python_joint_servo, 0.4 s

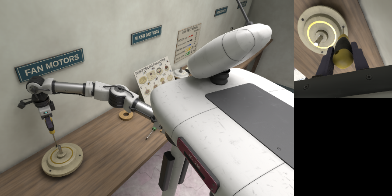R joints -29 100 -88 44 -84 99 -24, 665 532 227, -1 -1 -100, 99 13 -1, 33. Torso joints 648. Base. Camera -200 433 919, 73 -38 -57, -43 -90 5
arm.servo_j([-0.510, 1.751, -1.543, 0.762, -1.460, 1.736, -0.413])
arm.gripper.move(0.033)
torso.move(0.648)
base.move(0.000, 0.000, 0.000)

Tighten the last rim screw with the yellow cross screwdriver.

arm.servo_j([-0.511, 1.750, -1.530, 0.764, -1.475, 1.743, -1.290])
arm.gripper.move(0.024)
